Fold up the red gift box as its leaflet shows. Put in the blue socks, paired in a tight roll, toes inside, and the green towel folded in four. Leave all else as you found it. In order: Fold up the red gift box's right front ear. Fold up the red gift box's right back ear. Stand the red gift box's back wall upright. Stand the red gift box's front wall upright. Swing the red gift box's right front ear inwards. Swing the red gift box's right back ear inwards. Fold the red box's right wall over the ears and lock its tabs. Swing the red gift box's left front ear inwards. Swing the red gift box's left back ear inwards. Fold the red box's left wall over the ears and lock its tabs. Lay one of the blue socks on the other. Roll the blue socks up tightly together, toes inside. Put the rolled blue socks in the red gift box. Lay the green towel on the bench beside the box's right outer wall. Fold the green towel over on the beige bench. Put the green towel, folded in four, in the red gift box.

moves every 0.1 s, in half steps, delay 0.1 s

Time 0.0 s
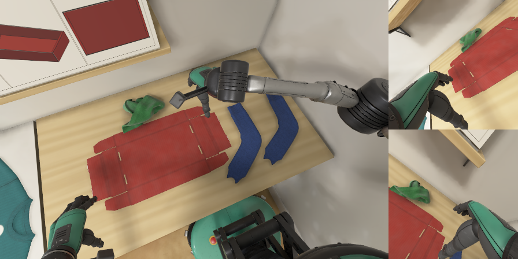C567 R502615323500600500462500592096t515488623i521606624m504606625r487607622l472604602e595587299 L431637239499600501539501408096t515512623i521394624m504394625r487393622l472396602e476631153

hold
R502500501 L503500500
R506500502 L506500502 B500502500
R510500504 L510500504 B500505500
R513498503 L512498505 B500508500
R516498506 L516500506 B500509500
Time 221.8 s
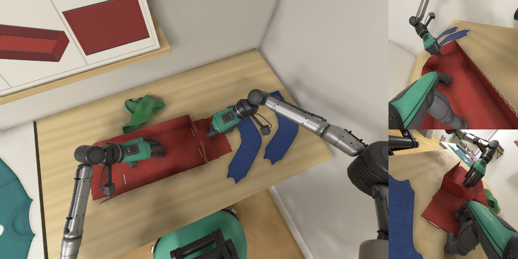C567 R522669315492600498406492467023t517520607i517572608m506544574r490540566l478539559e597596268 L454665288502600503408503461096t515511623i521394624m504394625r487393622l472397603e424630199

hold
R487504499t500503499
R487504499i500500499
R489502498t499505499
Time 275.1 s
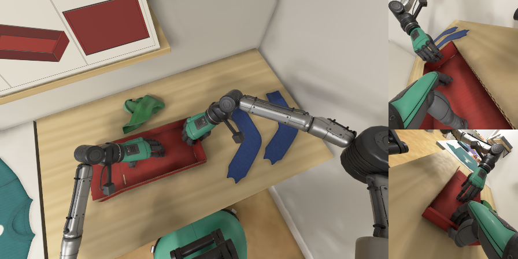C567 R500658304500600500406500466012t515537621i520564624m504565623r488566622l472569609e590590273 L454665288502600503408503461096t516510623i521394624m505394625r487393622l472397603e424630199

Rt504529486
Rr500494498
hold
Lm500503502
Lt500498501
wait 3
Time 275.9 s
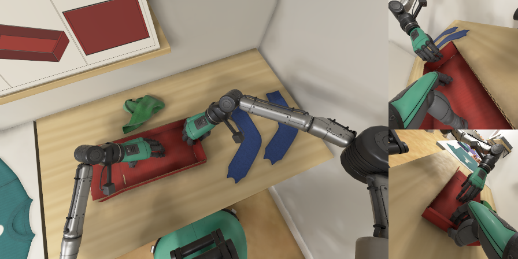C567 R500657304500600500406500466011t515537622i521563624m504564624r487562621l472564609e590590273 L454665288502600503408503461096t516510623i521394624m504394625r487393622l472397603e424630199

hold
Lt500497500
hold
Rt504530484r501497499 Lm500502502
Lt500498500
hold
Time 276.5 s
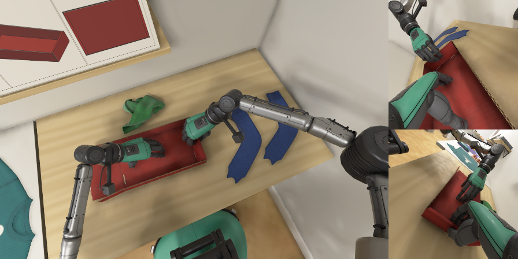C567 R500657304500600501406500466011t515537622i521563624m504564624r488562621l472564609e590590273 L454665288502600503408503461096t516510622i521394624m504393625r487393622l472397603e424630199

hold
hold
hold
hold
hold
Lt499498501
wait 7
Ri499484494m501492497r500498500
hold
hold
hold
Lt499497500
hold
Lt499497501m501502502
hold
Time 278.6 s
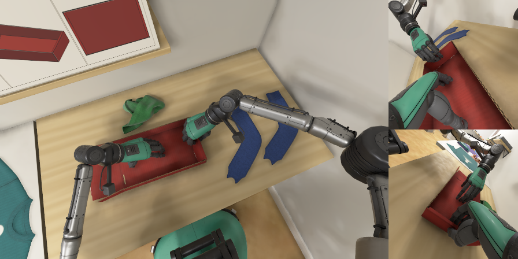C567 R500657304500600501406500466011t515537622i520563624m504564624r488563622l472564609e590590273 L454665288502600503408503461096t515510623i521394624m504393625r487393622l472397603e424630199

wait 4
Lt499498500
Lm501501502
hold
hold
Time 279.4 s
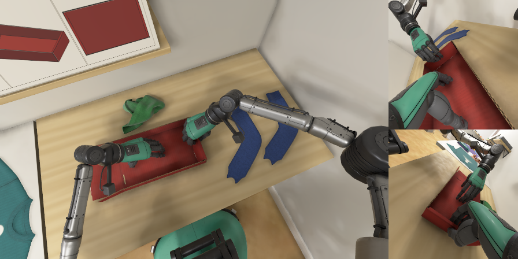C567 R500657304500600501406500466011t515537622i520563624m504564624r488563622l472564609e590590273 L454665288502600503408503461096t516510623i521394624m504393625r487393622l472397603e424630199

Lt499497500
Lt499498500
hold
hold
Lm500502502
hold
Rr500499500
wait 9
R494508500t502518493i500491497m500495498r500499500
R493512499t500502500i500499500m500499500r500499500
R490516499t500499500i500501500m500501500r500501500l500501500
R490522499t500500499i500502500m500503500r500503500l500502500
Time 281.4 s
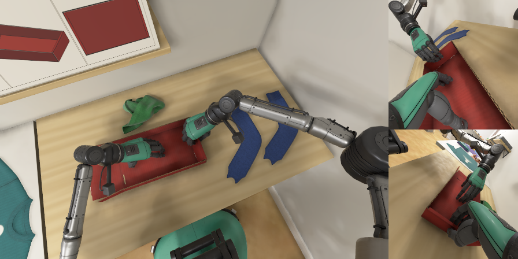C567 R500658304499600501406500466014t515534623i520563624m504563624r487563622l472564609e590590273 L454665288502600503408503461096t515510622i521394624m504393625r487393622l472397603e424630199

R492524501t500501499i500503500r500504500l500503500
R493522499m500502500
R494518500t501505499m500502500
R496516502t501507498
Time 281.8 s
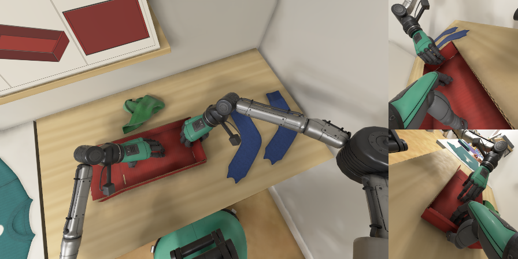C567 R499660303500600501406500466023t514528623i520566624m504567624r487566622l472567609e589591274 L454665288502600503408503461096t515510622i521394624m504393625r487393622l472397603e424630199

Rt501503500i501502501m500501501r500498499l501499500
Rt501509498i501498500m500499500 Lm501502501
Rt502517496i500494499m500496500
Rt502522494i500491498m500495499r500497499
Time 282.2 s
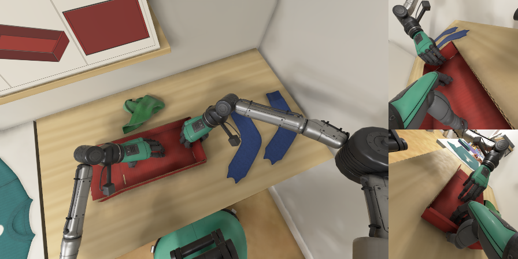C567 R498661303500600501406500466025t515527624i521567625m504568624r487566622l473566609e588592274 L454665288502600503408503461096t515510622i521394624m504393625r487393622l472397603e424630199

Rt502520494m500497499
Rt502515496i500496499
Rt501509498i500498500m500499500r500499500 Lm501502502
R494506500t501506499i499500500m500501501
Rt501504499i500501500r501500500
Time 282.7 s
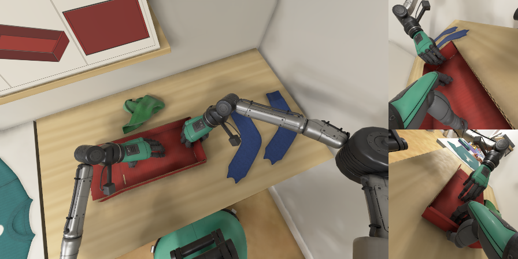C567 R499661304500600501406500466021t515530624i521565625m504566624r487564621l473566609e588592274 L454665288501600503408502461096t515510622i521394624m504394625r487393622l472397603e424630199

Rt501504499m500501500
Rt501503499i500501500m500501500r500501500 Lm501502503
Ri500502500m500501500
Ri500501500r500501500
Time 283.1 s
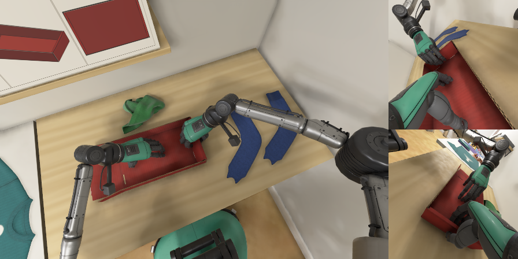C567 R498661303500600501406500466025t515527624i521567625m504567625r488565621l473566609e588592274 L454665288501600503408502461096t516510622i521394624m504393625r487393622l472397603e424630199

Rt501509499i500498500
Rt501514497i500495499m500498499
Rt502518495i500493498m500497499
Rt501515496i500495499r500499500
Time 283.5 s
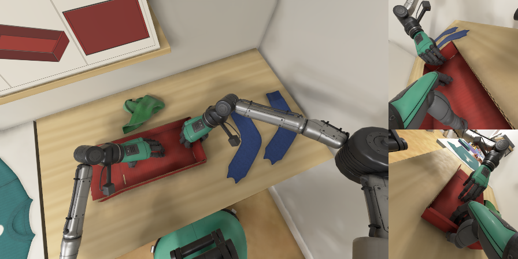C567 R498661303500600501406500466024t515528624i521567625m504567624r488566621l473566609e588592274 L454665288502600503408503461096t516510622i521394624m504393626r487393622l472397603e424630199

Rt501512497i500497499m500498500
Rt501509498i500498500m500499500
Rt501508499i500499500
Rt501506499m500501500
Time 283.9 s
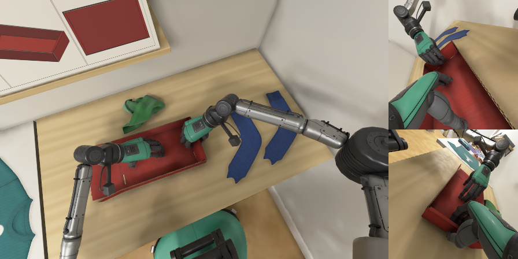C567 R499662304500600501406500466022t515529624i521566625m504566625r488565621l473566609e588592274 L454665288502600503408503461096t516510622i521394624m504394626r487393622l472397603e424630199

Rt501505499i499500500 Lm500503501
Rt501504499i500501500
Rt501503499i500501500
hold
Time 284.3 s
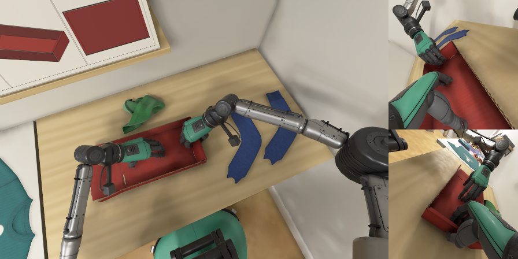C567 R498661303500600501406500466025t515527624i521567625m504567625r488565621l473566609e588592274 L454665288501600503408503461096t515510622i521394624m504394625r487393622l472397603e424630199

Rt501507499i500499500
Rt501512498i500497499m500499500
Rt502515497i500495499m500498500
hold
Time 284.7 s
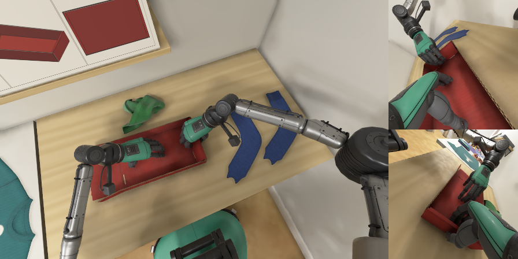C567 R498662303500600501406500466024t515528624i521567625m504567625r488565621l473566609e588592274 L454665288501600503408502461096t515510622i521394624m504394625r487393622l472397603e424630199

Rt501511498i500497500
Rt501507498i500499500m500500499
R497506503t501514496i500495499m500498499r500499500 Lm501502503
R502508504499500502500t503527490i499489496m500495498r500497499 Lt499497501
R505510504497500503500t505536484i499483494m500492498r500496499
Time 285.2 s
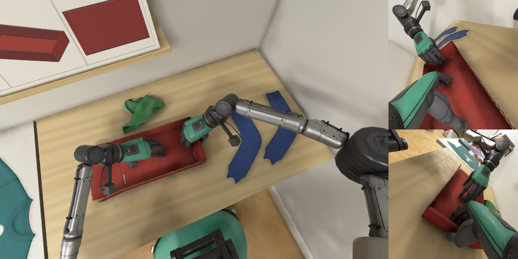C567 R499662304500600501406500466023t515529624i521566625m504567624r488565621l473566609e588592274 L454665288501600503408502461096t515510622i521394624m504394625r487393622l472397603e424630199

R506508505496500507500r500496499
R503508505495500509500t505534484i500483494m501491497r500496499l500498500
R503508505494500510500r500495499
R503508505495500509500t504532485i500482494
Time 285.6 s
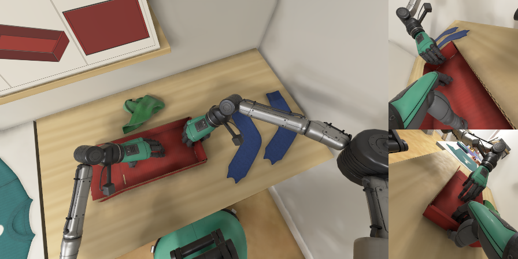C567 R500662304496600499406496466016t515534623i520565624m504565624r488564621l473566609e590593273 L454665288502600503408503461096t515510623i521394624m504394626r487393622l472397603e424630199

R502508504496500507500
Rr501494498 Lm500502501
hold
hold
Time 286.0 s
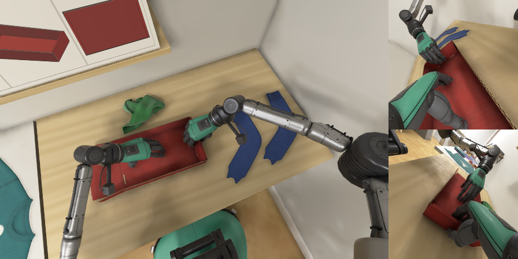C567 R500662304490600497407490465013t515535622i521563624m505564624r488563621l473564609e591594272 L454665288502600503408503461096t515510623i521394624m504394626r487393622l472397603e424630199

R499506502
hold
Rt504528487 Lm501502502
hold
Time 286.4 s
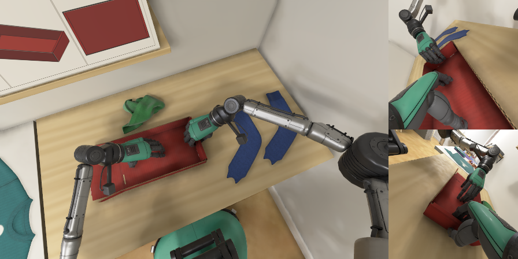C567 R501662304491600497407490466010t515537622i521562624m505562624r488562621l473564609e591594272 L454665288502600503408503461096t515510623i521394624m504394625r487393622l472397603e424630199

hold
hold
R494506500499500502500i499485494r500496499
Rt504526487
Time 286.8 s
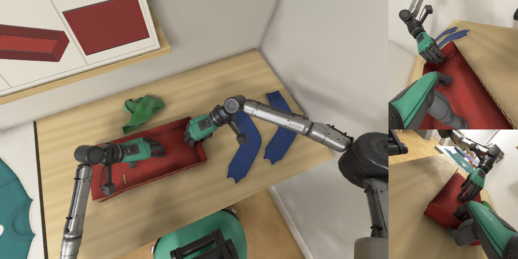C567 R501662305491600497407490466008t515538622i521561624m505562623r488561621l473564609e591594272 L454665288502600503408503461096t515510623i521394624m504394625r487393622l472397603e424630199

Rm500495498r500496499
Rr500496499
hold
Rr500496499 Lm500501502
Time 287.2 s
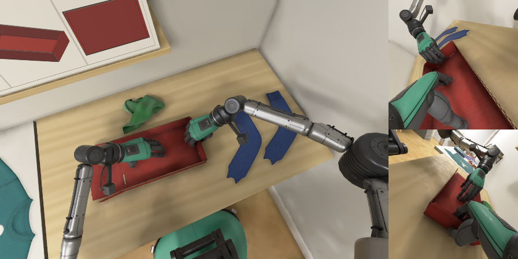C567 R501662305490599497407490466007t515538621i520560624m505561623r488560621l473564609e591594271 L454665288502600503408503461096t515510623i521394624m504394625r487393622l472397603e424630199

hold
Rt504525488
Rr501498499
hold
